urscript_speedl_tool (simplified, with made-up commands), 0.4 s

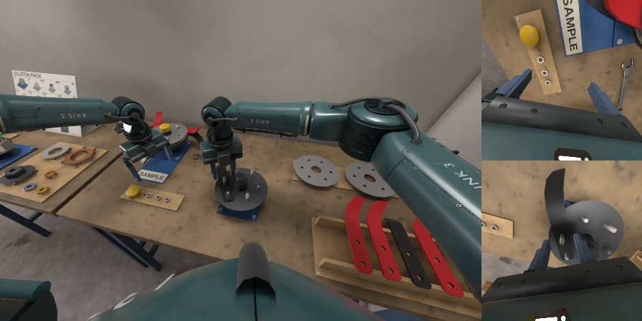R -55 397 363, -1 100 0, 96 1 28, 46. L -294 411 403, -1 100 0, 62 1 78, 110. Base. Camera 527, 0 69 73, 100 0 0

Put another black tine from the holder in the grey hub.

right: speedl(in_tool([-0.065, 0.075, -0.106, 0.00, 0.00, 0.10]), a=5)
right: rq_move(149)
left: speedl(in_tool([0.000, 0.000, 0.000, 0.00, 0.00, 0.00]), a=5)
left: rq_move(0)
set_base([0.000, 0.000, 0.000])
